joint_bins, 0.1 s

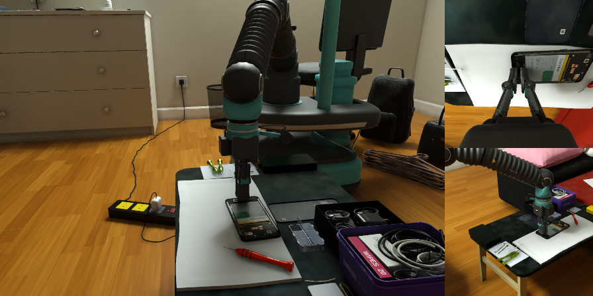R joints -67 64 55 0 61 63, 356 687 33, 0 0 -100, -6 100 0, 6. Torso joints 81. Camera 478 1311 350, -12 -94 -32, -99 13 -2

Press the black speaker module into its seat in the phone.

128 128 128 128 128 128 0 128
